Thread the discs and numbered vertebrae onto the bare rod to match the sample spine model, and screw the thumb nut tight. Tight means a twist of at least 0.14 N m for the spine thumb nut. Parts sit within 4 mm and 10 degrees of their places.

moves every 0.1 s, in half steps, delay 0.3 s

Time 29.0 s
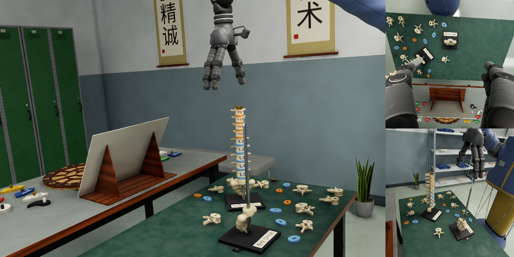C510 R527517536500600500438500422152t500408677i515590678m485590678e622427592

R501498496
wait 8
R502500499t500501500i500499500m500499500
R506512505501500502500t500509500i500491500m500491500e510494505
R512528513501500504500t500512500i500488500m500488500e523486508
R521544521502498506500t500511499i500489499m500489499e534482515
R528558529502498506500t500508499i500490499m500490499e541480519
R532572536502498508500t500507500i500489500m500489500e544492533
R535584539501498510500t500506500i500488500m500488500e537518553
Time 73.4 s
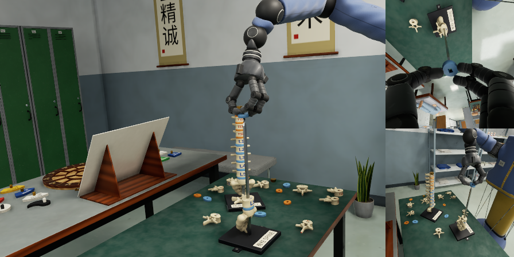C510 R537544526475591467556486419023t500476659i515524660m485518659e641448625

R499524498
R499528496e494518506
R501534496e494520506
R501542496e493526511
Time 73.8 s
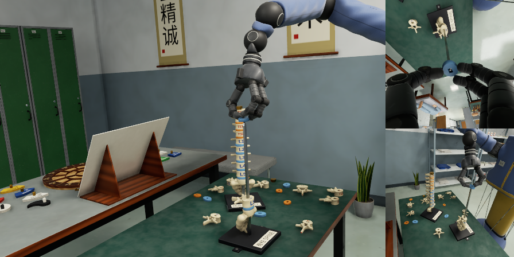C510 R537547526475591467556486419023t500476659i515524660m485518659e640451626

R499554498e486536510
R499566498e483542512
R499580498500500500500e481550512
R501588496e479556513
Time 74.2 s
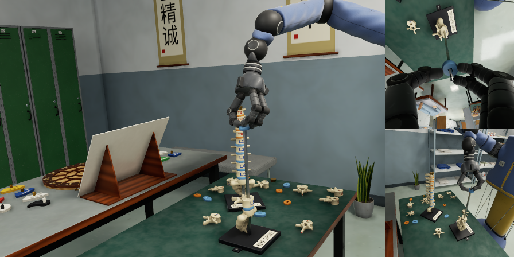C510 R537555526475591467556486419023t500476659i515524660m485518659e638455627

R501592496e476560511
R501590498e478560511
R501590498e480562510
R501592498e480564508
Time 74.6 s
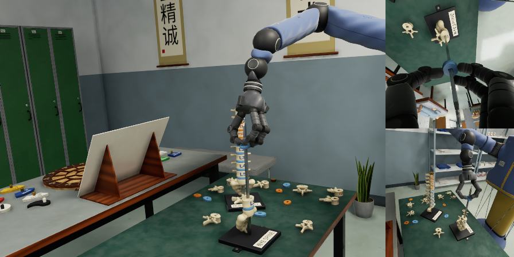C510 R537573526475591467556486419023t500476659i515524660m485518659e633466628

R499592498e479564506
R499588498e481562506
R501576498e484552503
R501558498
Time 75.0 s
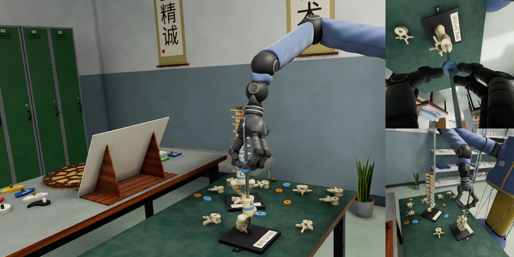C510 R537592526476591467556486419023t500476659i515524660m485518659e628478630

R501540498
R501526498
R499514498
R499506498
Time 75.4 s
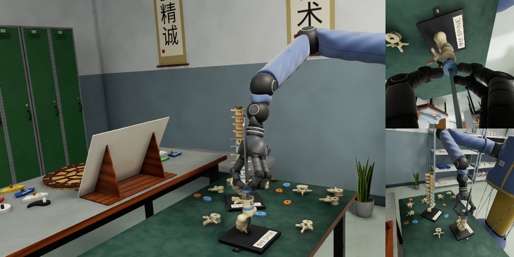C510 R537607526475591467556486419023t500476659i515524660m485518659e625487630

hold
hold
hold
Rt500501500i500498499
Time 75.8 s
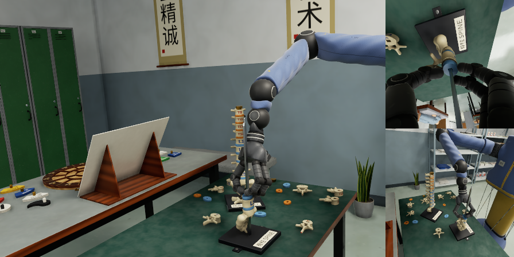C510 R537610526475591467556486419022t500476659i515524660m485518659e625489630

R499500498t500499500i500499500
Rt500498500i500502500m500502500
R501496498t500497500i500503500m500503500
R501490498t500496500i500504500m500505500
R502482501t500492500i500508500m500511500
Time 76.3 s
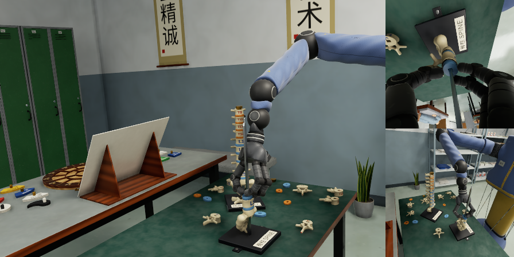C510 R537610526475591467556486419024t500475659i515525660m485518659e625489630

R506472505t500490501i500510503m500514502
R512462511i500507501m500512502
R527464527500496500500
R546472549498494501500e567480536
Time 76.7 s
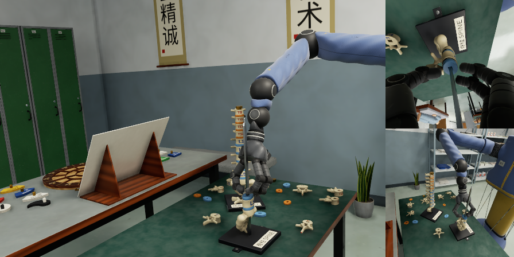C510 R538607527475591467556486418040t500468659i515532661m485528660e626487631

R562484567498492501500
R572492576499490502500
R577502581499488502500e611510554
R575506581499488502500e611508548
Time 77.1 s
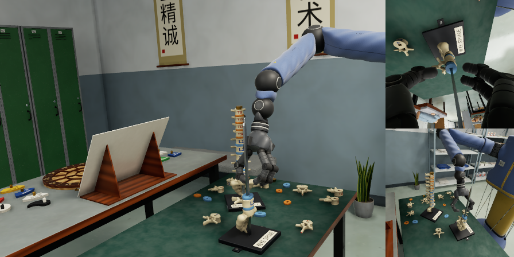C510 R546602537475591466559486421050t500463660i515535661m485535661e639482638

R573512580498488501500e607512540
R571518581498486501500e608518538
R565526583499486502500e604522533
R562530586499486502500e596524527
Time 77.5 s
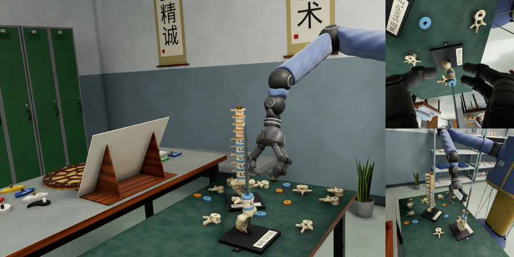C510 R562603554476590462566486426050t500463660i515536661m485535661e662484648

R560534586499486502500e590522520
R562534586501486502500e584520516
R561534584501486502500e579518511
R561530584500488500500e574514509
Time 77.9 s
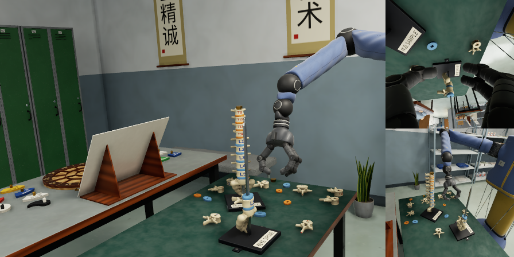C510 R575609572478588459574487434050t500463660i515536661m485535661e683488654

R561532584502488499500e576530510
R563532583502486501500e573542507
R565534583502486499500
R565534583502488499500
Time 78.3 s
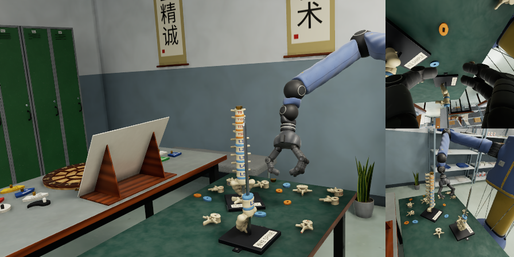C510 R588617591481588457580488441050t500463660i515536661m485535661e700492656

R563536581502488499500e557534501
R562538579502490499500e554540500
R555536569502492499500e539528498
R542530554502492499500e525514501
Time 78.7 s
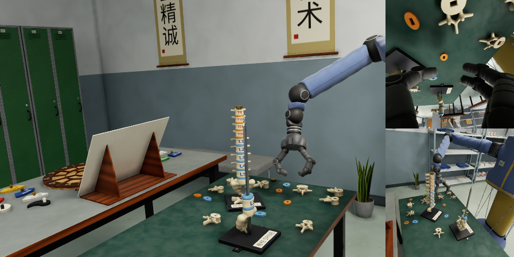C510 R601624609484588455585489449050t500463660i515536661m485535661e714499657

R528526535e506506500
R519522521502496499500e500506500
R510514512e498506501
R505508503
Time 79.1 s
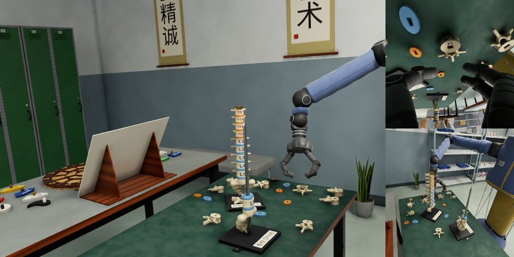C510 R610632621486588455588489453050t500463660i515536661m485535661e720503657

hold
hold
hold
R499498498
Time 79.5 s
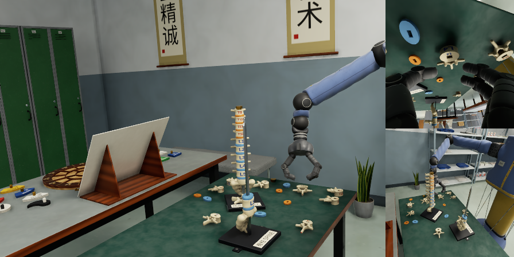C510 R612634623487588455588490454050t500463660i515536661m485535661e720504657

R499500498
R499514498e499520502
R501528496e501540502
R501536498e497538503
R501532498
R499524496
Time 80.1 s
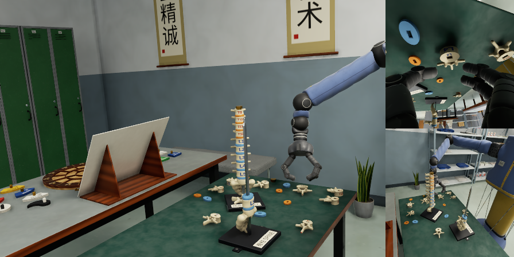C510 R611636623487588455588490454050t500463660i515536661m485535661e720507657

R501516496
R499506498
R502502499
hold
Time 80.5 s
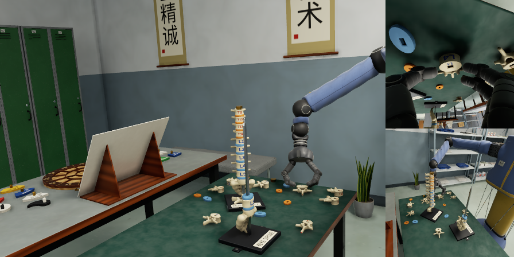C510 R612643622487588455588489454050t500463660i515536661m485535661e718511657

hold
R499498498
hold
Rt500505499i500496499m500496499
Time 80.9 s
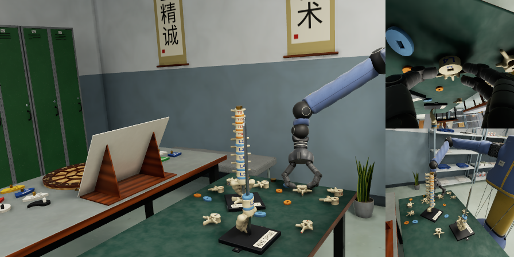C510 R612644623487588455588490454050t500463660i515536661m485535661e719511657

Ri500495499m500495499
hold
Rt500498500i500501500m500494500
Rm500495500
Rt500505499i500501500m500499500
Rt500508498i500498499m500500499
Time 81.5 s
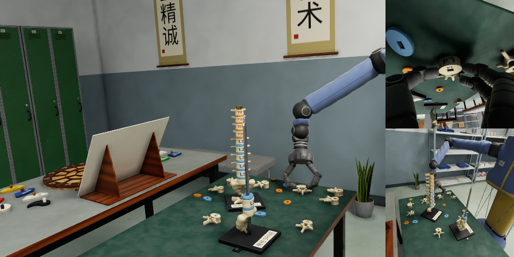C510 R612644623487588455588490454043t500466659i515533661m485531660e718511657

Rt500509497i500496499m500499498
Rt500505498
Ri500494498
hold
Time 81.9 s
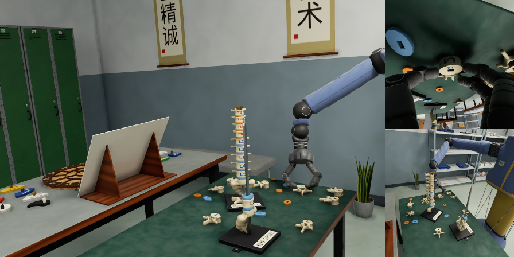C510 R612644623487588455588490454040t500469659i515535661m485528660e718511657

hold
R499494498
R499490498
R501486496
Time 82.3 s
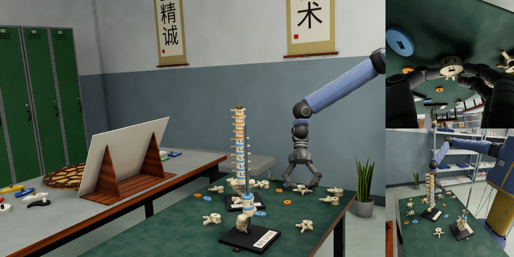C510 R612644623487588455588490454039t500470658i515535661m485527658e718511657

R501480496
R496470495502502499500
R493458490501506498500
R483442480503512495500
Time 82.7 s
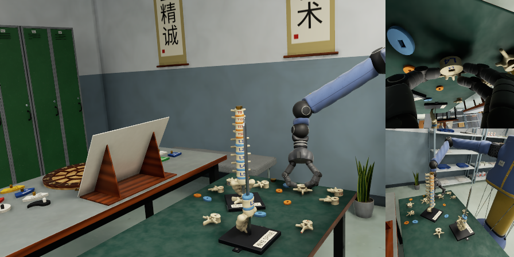C510 R612643622487588455588490454039t500470658i515535661m485527658e719511657

R477430472505516494500
R465416462506522492500e492466500
R459408456508526491500
R452404454508528491500
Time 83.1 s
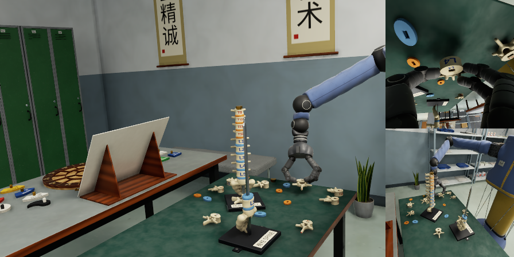C510 R609634620486589457585489448039t500470658i515535661m485527658e721507657

R455406455507530489500
R453404456508532491500e461454497
R453406456510534491500
R453406456510534491500
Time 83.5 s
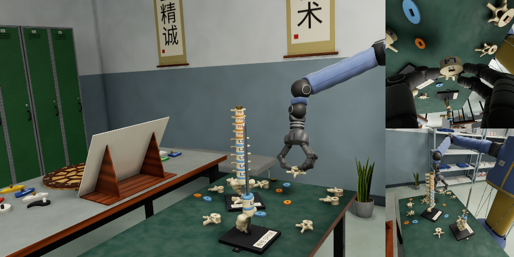C510 R601615612484592466573488432039t500470658i515535661m485527658e716499657

R451406456508534493500
R452408458509536495500e447444491
R454410460509536495500
R454412458507536496500
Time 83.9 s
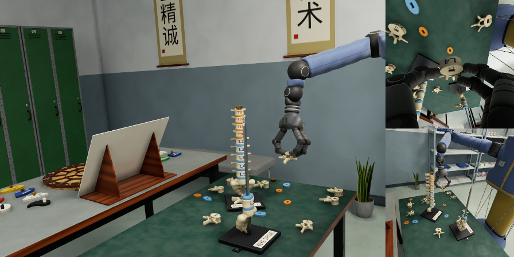C510 R591596604482596476553489416039t500470658i515535661m485527658e706488656

R454412458508536498500
R454412458506536500500e443438478
R455414455507536502500
R455416455505538503500
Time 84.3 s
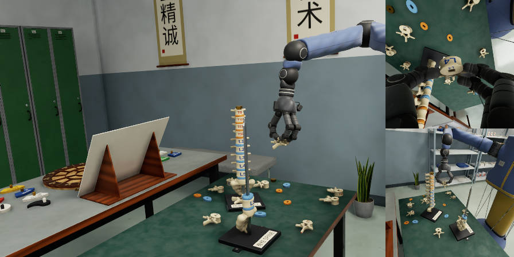C510 R581578596480597487528493404039t500470658i515535661m485527658e693476652

R454418453506538505500
R452418452504536505500
R451418448504536507500e440438462
R449420444502536508500e441436457
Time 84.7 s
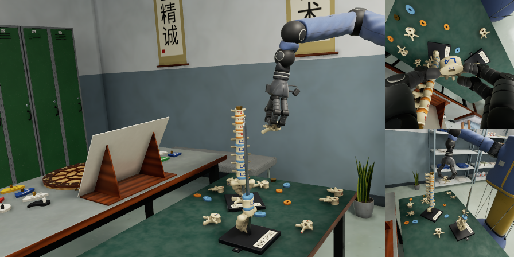C510 R572561587476597497501498400039t500470658i515535661m485527658e681463646

R450422440503536510500e441434451
R450428434502536512500e450408432
R449430428502536512500e456382411
R450438419502534512500e450392406
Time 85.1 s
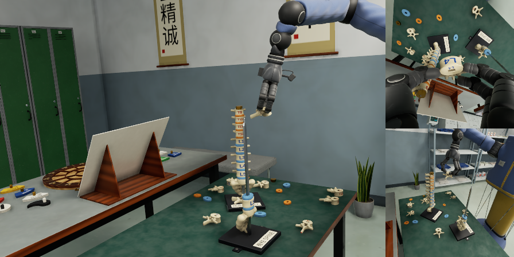C510 R561544577472596506475499403039t500470658i515535661m485527658e667449637

R450448411500532513500e449406403
R450466406498532515500e440428407
R454478403498530515500e429452413
R458498398498528515500e415476421
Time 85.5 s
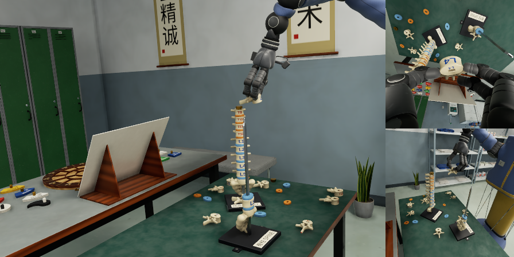C510 R551531562467593515452497413039t500470658i515535661m485527658e656425616

R463514400500526513500e411488423
R471526413499522511500e424488423
R481532431499518509500e449476422
R490530455499512509500e467480441
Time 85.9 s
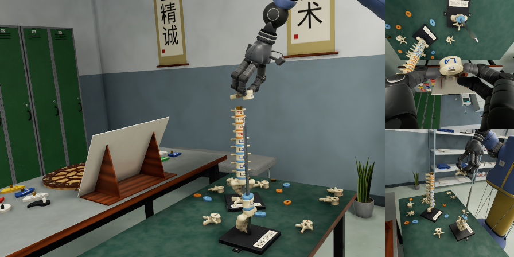C510 R541529542462590522434491425039t500470658i515535661m485527658e639417597

R496526474500508506500e474498470
R500520487e481510493
R499512496
Rt500504499i500493497
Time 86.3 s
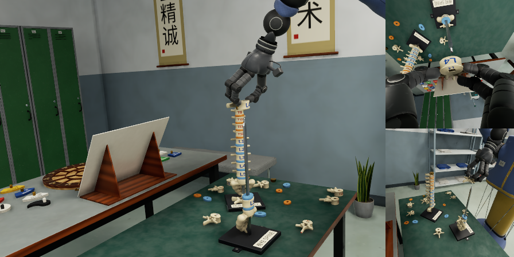C510 R537535530460588527426486434039t500470658i515535661m485527658e631413584

R501500496500500500500
hold
hold
hold
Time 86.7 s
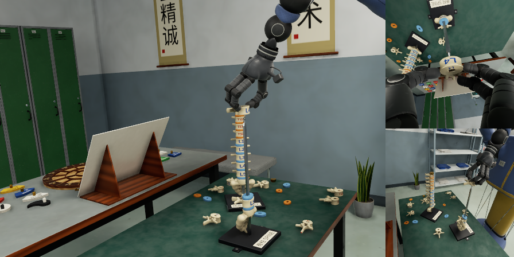C510 R537538530460587527426486435039t500469659i515535661m485527658e629414584

R501504498502500501500
R501512498504502501500
R501514498
R499510496
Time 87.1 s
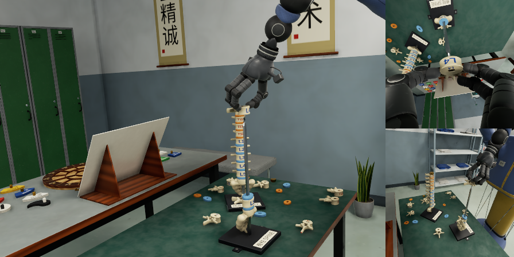C510 R537538529459587527426486435039t500469659i515535660m485527658e629414584

R499508498
R501510498
R501514496
R501518496
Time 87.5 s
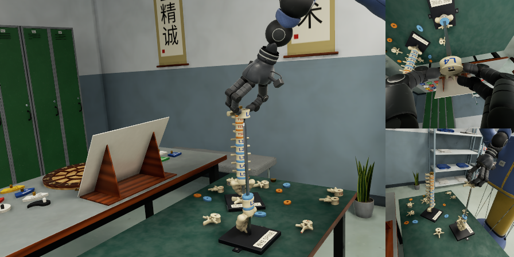C510 R537541530460587529425487435039t500469659i515535660m485527658e627415582

R501522496
R501528496e483514499
R501534496
R501540498
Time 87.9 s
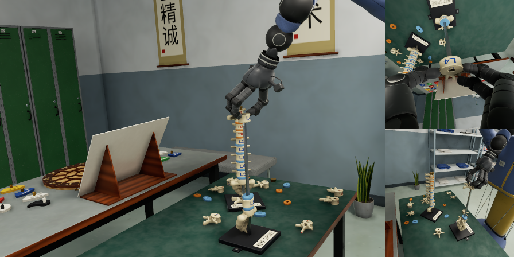C510 R537545529459587529425487435039t500469659i515535660m485527658e624417583

R499552498
R501564498e463538501
R501576498e458544498
R501582496e454550500
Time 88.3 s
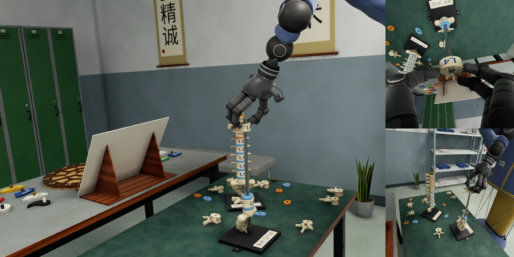C510 R537554529460587529425487435039t500469659i515535660m485527658e619422583

R501586496e450558501
R501586498e451560503
R501588498e452562500
R501586498
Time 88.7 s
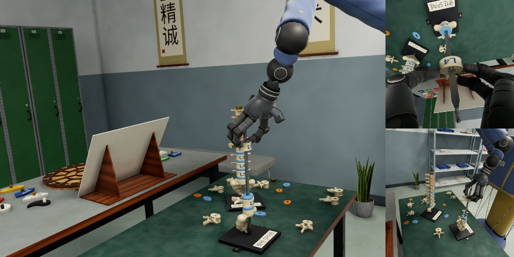C510 R537572529460587529425487435039t500469659i515535660m485527658e610431582

R501586498
R501584498e458566498
R501572498
R501556498
